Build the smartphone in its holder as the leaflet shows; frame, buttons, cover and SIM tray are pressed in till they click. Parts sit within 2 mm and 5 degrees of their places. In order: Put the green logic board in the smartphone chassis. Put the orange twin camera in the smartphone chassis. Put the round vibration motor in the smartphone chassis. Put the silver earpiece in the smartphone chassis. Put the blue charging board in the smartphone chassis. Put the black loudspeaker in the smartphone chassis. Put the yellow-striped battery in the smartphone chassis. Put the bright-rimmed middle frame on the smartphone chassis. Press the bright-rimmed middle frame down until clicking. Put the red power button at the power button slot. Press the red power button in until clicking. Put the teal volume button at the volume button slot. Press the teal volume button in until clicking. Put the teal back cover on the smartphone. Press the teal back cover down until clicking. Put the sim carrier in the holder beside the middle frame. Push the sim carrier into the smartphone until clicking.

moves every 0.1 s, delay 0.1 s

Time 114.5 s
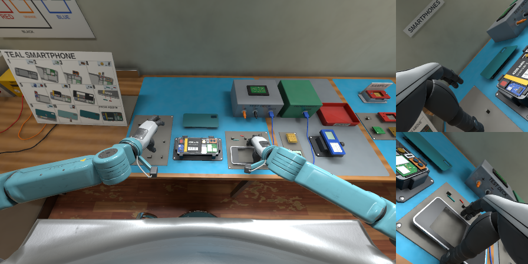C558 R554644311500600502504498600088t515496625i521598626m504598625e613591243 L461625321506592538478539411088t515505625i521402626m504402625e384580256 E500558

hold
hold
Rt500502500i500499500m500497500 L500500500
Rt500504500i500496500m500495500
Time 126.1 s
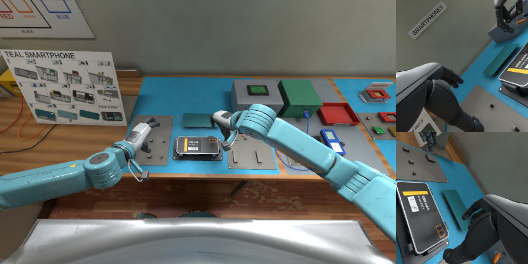C558 R521627327499600502449498586044t516506622i515585619m506544574e595593270 L458626321508591541476542413088t515505625i521402626m504402625e381578253 E500558

R516502505500485501500t501510487i501490491
R516502505500485501500t501511492i501490497
R516503505500485501500t501510497i501490499
R516504505501485500500t501511499i501495500
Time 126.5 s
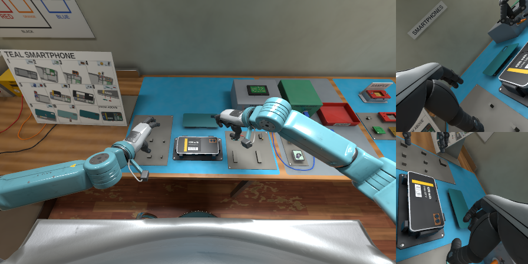C558 R528628329498600502431497572023t516520607i517571608m506544574e604587269 L458626321508591541476542413088t515505625i521402626m504402625e381578253 E500558

R515505505501485500500t501508500i501495500
R515505505500485500500t499496500i500499500
R516505506500485501500t500495500i500499500
R516506506500485501500t500500499i500498500
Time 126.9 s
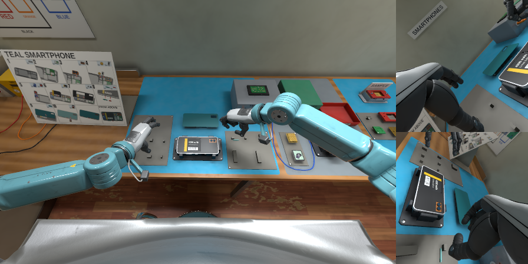C558 R534629331497600502417497555015t517525607i518566608m506543574e609582270 L458626321508591541476542413088t515505625i521402626m504402625e381578253 E500558

R515507505500485500500t500503500
R515508505500485500500t500504500
R516509505500485500500t500501500
R516511505500485500500t501503499i501496499m500500498
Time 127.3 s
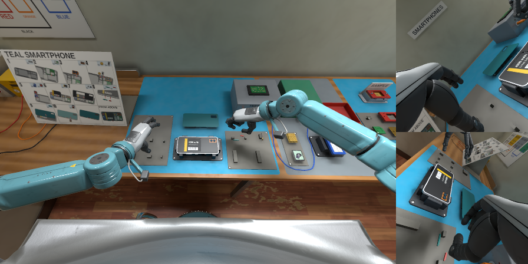C558 R541633333496600502407496536012t517527606i518565608m506543574e611579271 L458626321508591541476542413088t515505625i521402626m504402625e381578253 E500558

R515514505500484500500t501502500i500499500m501500500
R513517505500486501500t500502499i500498499m501500500
R510519503501490501500t500501500i499502500m500500501
R507517502501493500500
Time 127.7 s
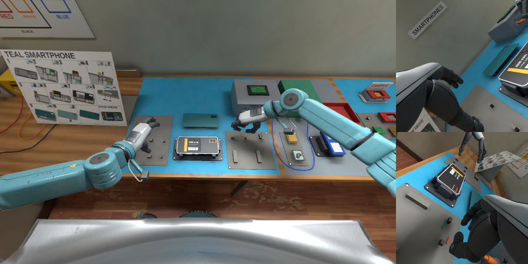C558 R547639336494600501401494516008t518530606i518563607m507543574e608579273 L458626321508591541476542413088t515505625i521402626m504402625e381578253 E500558

R503511501t500500501
R501505501
hold
hold
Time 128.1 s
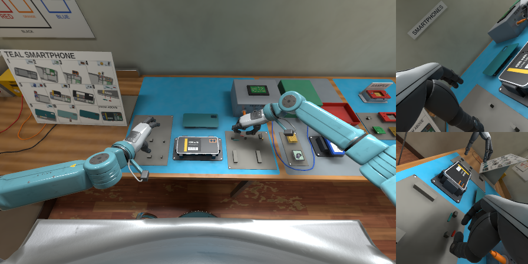C558 R548643336495600501401494511009t518530606i518564608m506543574e606581274 L458626321508591541476542413088t515505625i521402626m504402625e381578253 E500558

R500508500
R501516500499500499500
R501516500
R500511500
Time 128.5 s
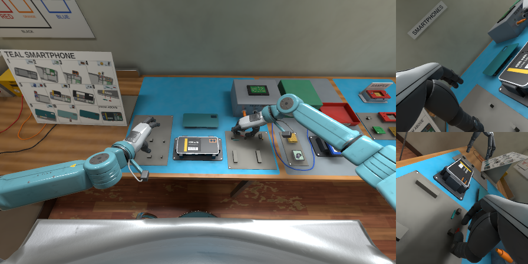C558 R549647336495600500401495511009t518530607i518564608m506543574e605582274 L458626321508591541476542413088t515505625i521402626m504402625e381578253 E500558

hold
R500502499
hold
Rt500505500i500495500
hold
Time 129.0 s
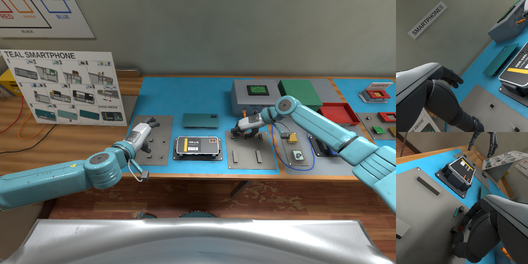C558 R548649336496600500401496511009t517530606i518564608m506543574e603583274 L458626321508591541476542413088t515505625i521402626m504402625e381578253 E500558

hold
Ri500495500
Rt500498500i500499500
Rt501500499i501497498m500500497
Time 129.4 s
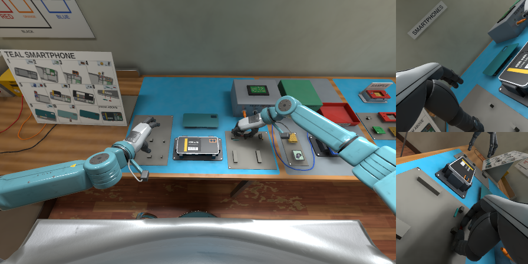C558 R548649336496600500401496511003t517534606i518560608m506543574e604583274 L458626321508591541476542413088t515505625i521402626m504402625e381578253 E500558

R501502500
Rt501503499i501497499m500500497
Rm500500497
Rm500500497
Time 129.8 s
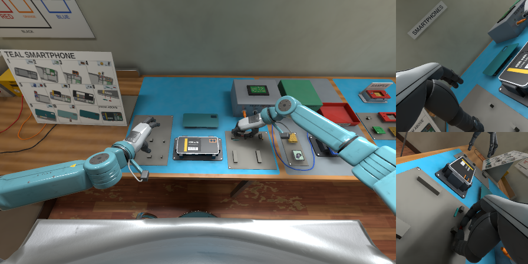C558 R548649336495600500401495511003t518534605i519559607m506543571e603583275 L458626321508591541476542413088t515505625i521402626m504402625e381578253 E500558

Ri500497499m500500497
R501501500500501500500
R501499501500502500500t500502499m500500497
R501499502500502500500
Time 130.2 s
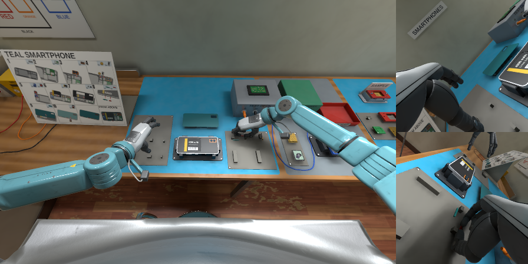C558 R548649336495600500401495512003t518534606i518559607m506543567e604583274 L458626321508591541476542413088t515505625i521402626m504402625e381578253 E500558

R500499504500503500500
R500499505500503500500t500503499i500496499m500501499
R500500504500504500500
R501501504
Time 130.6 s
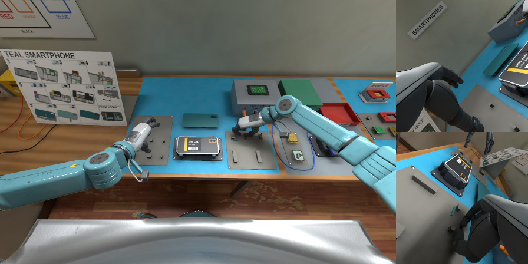C558 R549648338495600500401495516003t518534606i518559608m506544565e604583274 L458626321508591541476542413088t515505625i521402626m504402625e381578253 E500558

R501502502500502500500
R500503502t500502499i500498499
Rt499500500i500500501
Rt500499500i500501500
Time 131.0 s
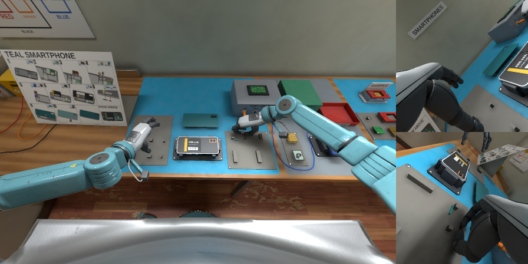C558 R549649339495600500402495519003t518534606i518559608m506544565e603583275 L458626321508591541476542413088t515505625i521402626m504402625e381578253 E500558

Rt500498500i500502500
R500502499500500500500t500497501i499503500
Rt500496501i499504500
Rt500496501
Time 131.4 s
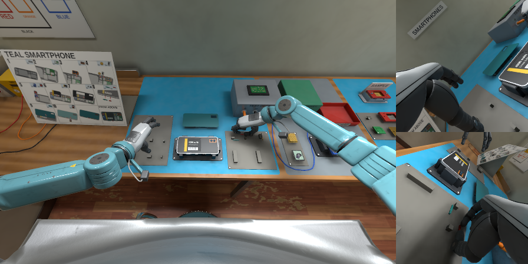C558 R549649339495600501402495519006t518532606i518561608m506544565e603583275 L458626321508591541476542413088t515505625i521402626m504402625e381578253 E500558

Rt500496501
hold
Rt500497501
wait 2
R501498500
R501494500
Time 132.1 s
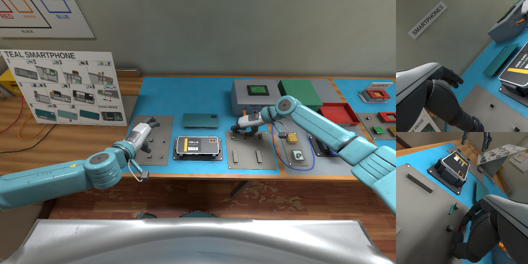C558 R548649339495600501402495519010t518529605i518563608m506544565e603583275 L458626321508591541476542413088t515505625i521402626m504402625e381578253 E500558

R500490500502500500500t501500501m500500502e507493500
R500489499504499500500t500502500m500499505
R499490499507498499500m500499507
R499492499510497498500m500500506
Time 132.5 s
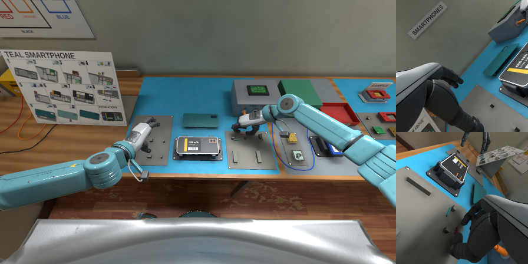C558 R549646338496600503402495519011t518528607i518564608m506544567e606581274 L458626321508591541476542413088t515505625i521402626m504402625e381578253 E500558

R499495498512497498500m500500504
R500497497513496499500i500501500
R500497498513496499500t500499500
R500498498513496499500i500501500m500500501
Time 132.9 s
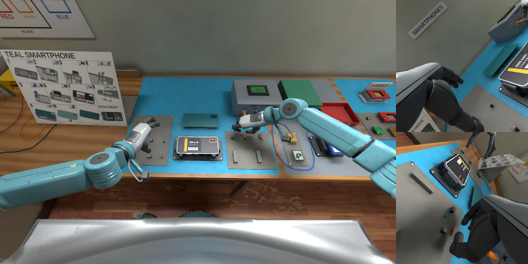C558 R549643338498598520401495513009t518529606i518564608m506543573e610581270 L458626321508591541476542413088t515505625i521402626m504402625e381578253 E500558

R500499498513497499500
R500500498513497499500
R500500499510497499500
R499500499508497500500
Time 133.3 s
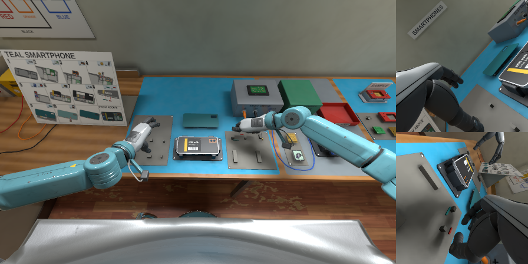C558 R549642338498592538400495507010t518529606i518565608m506543574e613581265 L458626321508591541476542413088t515505625i521402626m504402625e381578253 E500558

R500501499505498500500
hold
R500500500501500500500
hold
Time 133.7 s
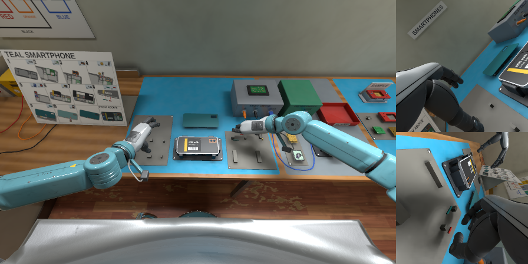C558 R548642338497589545400494504011t518529606i518565608m506543574e614581263 L458626321508591541476542413088t515505625i521402626m504402625e381578253 E500558

hold
hold
R500503500503500500500
R500506500507501500500
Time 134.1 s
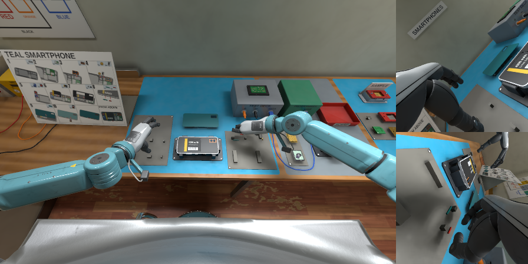C558 R548642338497589546400494504011t518529606i518565608m506543574e614581262 L458626321508591541476542413088t515505625i521402626m504402625e381578253 E500558

R500507499509501500500
R500507499509500500500
R500507500509500500500
R500507500509501499500
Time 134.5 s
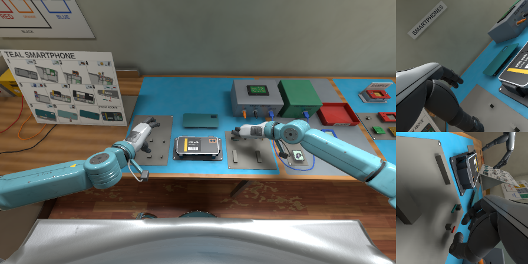C558 R548645338497582557400494504011t518529606i518565608m506543574e615583259 L458626321508591541476542413088t515505625i521402626m504402625e381578253 E500558

R500507500506501500500
R499508499503500500500
R500506499
hold
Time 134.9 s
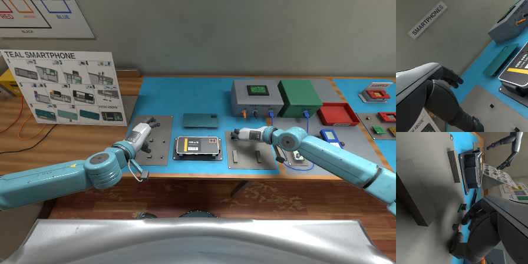C558 R548648339498577563400494504010t517529606i518565608m506543574e614585257 L458626321508591541476542413088t515505625i521402626m504402625e381578253 E500558

R501502500500500500500
Rt501502501i500497500
Rt501504501i501495500
hold
Rt501503500i501495500
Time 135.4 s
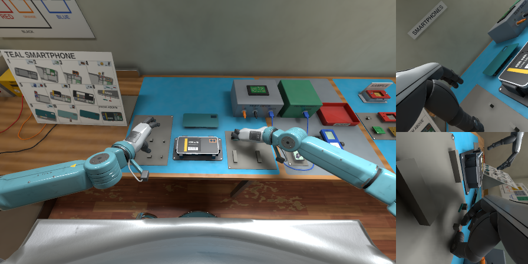C558 R549648339498577563400494504008t517530606i518563608m506543574e614585257 L458626321508591541476542413088t515505625i521402626m504402625e381578253 E500558

Rt501502500i500495500
Rt501502500i500495500
Rt501498500i500499500
Rt501501499i500498498m500500499
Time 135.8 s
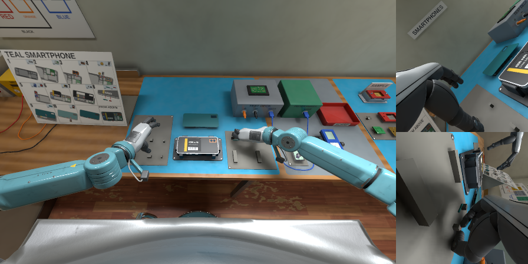C558 R548647339498577563400494504003t517533606i518558608m506543574e614585257 L458626321508591541476542413088t515505625i521402626m504402625e381578253 E500558

Rt501502499i501497498m500500497
Rt501503499
R500502499m500500497
Rm500500497
Ri500496498m500500497
R500502499 L501499501500501500500
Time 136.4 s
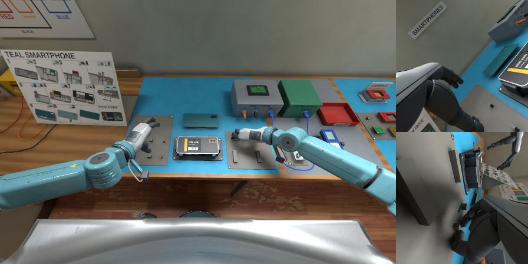C558 R548647339498577564400494504003t517533606i519558608m507543570e614585257 L458626321508591541476542413088t515505625i521402626m504402625e381578253 E500558

R500498499m500500497 L503494504499504501500
R499492499 L506490508498508502500
R498480499m500501498 L509490512497513504500
R494471497t499500499i500497498 L512493515496516505500
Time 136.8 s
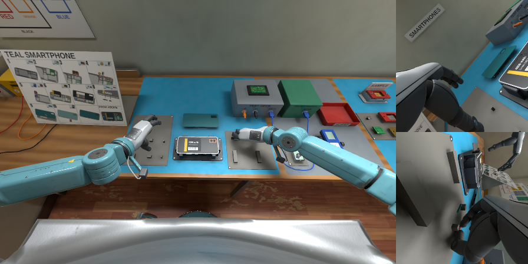C558 R548646338498577563400494504003t518533606i518558608m507543566e615584256 L459624323509591540470540414088t515505625i521402626m504402625e380576255 E500558

R483464491501499500500m500500501 L513495516496518505500
R472462484502498499500 L514496517497518505500
R462468478503498498500m500500502 L513496516497518505500
R456478474504498498500 L513497516497518505500
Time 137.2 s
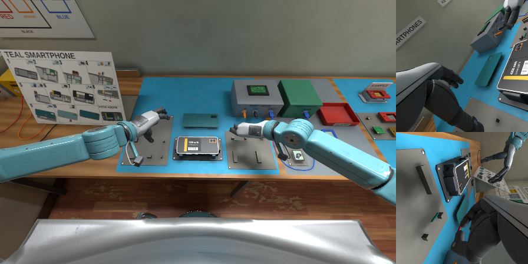C558 R541632335497577564400494502003t517533606i518558608m507544566e616584255 L464622329511594532446533422088t515505625i521402626m504402625e381570264 E500558

R452489472504498499500 L514499516498518506500
R451497472504498499500 L514499516498517506500
R451504472504497499500 L514500516499517506500e514475531
R452511472504497499500 L514500516499518506500e517471532
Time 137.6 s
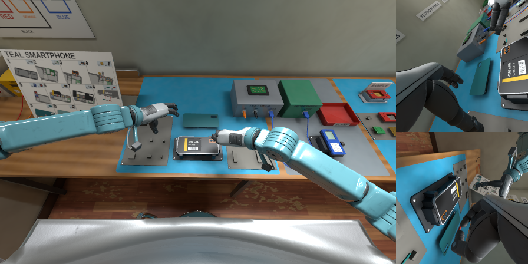C558 R522626323497573568400497499003t517533606i518558608m507544568e606595252 L470621336510596526425525438088t515505625i521402626m504402625e385563275 E500558

R454519473504498499500 L514501515499518506500
R460525476504498499500 L513502514500517506500
R472526484 L510504511500513504500
R485523492 L506504509500508503500
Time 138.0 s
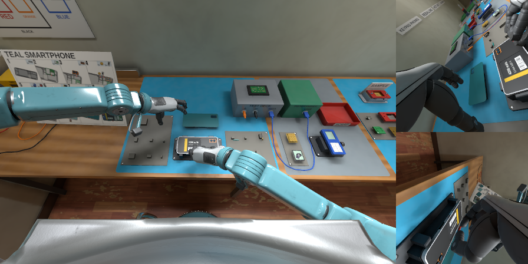C558 R503633312496569572400498496003t517533606i518558608m507544568e590606245 L476622342508597523410517460088t515505625i521402626m504402625e393551288 E500558

R494515496 L503503505500504502500
R498507498 L502501502500502501500
hold
hold
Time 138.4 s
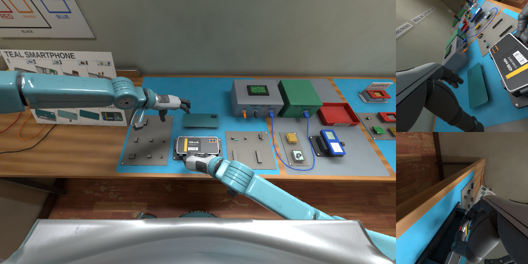C558 R498640309496568573400499495003t517533606i518558608m507544568e586608242 L478623345507597523407515467088t515505625i521402626m504402625e398546293 E500558

hold
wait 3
R500500501499500500500
hold
hold
